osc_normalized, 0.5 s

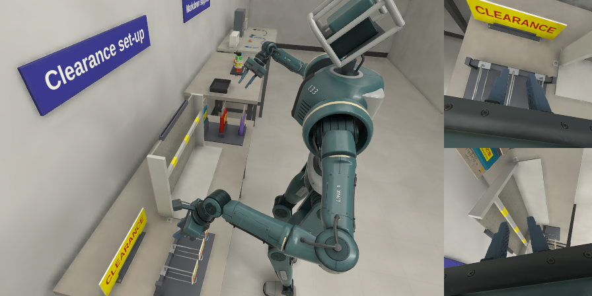R 412 -319 382, 46 45 -76, -87 7 -49, 30. L 454 446 197, 59 4 -81, 7 -100 1, 30. Base. Camera 220 861 900, 19 -76 -62, -96 -26 3

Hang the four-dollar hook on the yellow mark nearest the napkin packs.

[0.072, -0.660, -0.317, -0.380, 0.016, -0.043, 0.45, 0.029, 0.012, -0.278, -0.001, 0.025, -0.012, 0.46, 0.000, 0.000, 0.000]
